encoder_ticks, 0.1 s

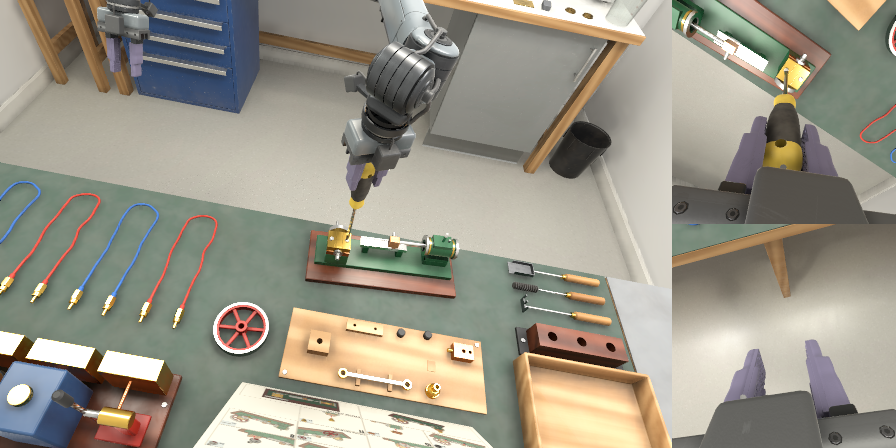R joints -25 11 9 124 -44 -69 45, 357 -280 166, 42 0 -91, 0 -100 0, 40. L joints 53 5 18 44 -41 -106 55, 649 317 277, -10 -5 -99, 48 -88 0, 33. Torso joints 751. Base. Camera 1140 293 768, -61 -1 -79, -18 98 13
1761,2177,2153,3458,1550,1265,2555,40,2647,2105,2258,2543,1579,847,2672,33,751,0,0,2048

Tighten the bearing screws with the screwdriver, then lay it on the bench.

1761,2176,2154,3458,1550,1265,2555,40,2588,2075,2294,2669,1526,850,2672,22,751,0,0,2048
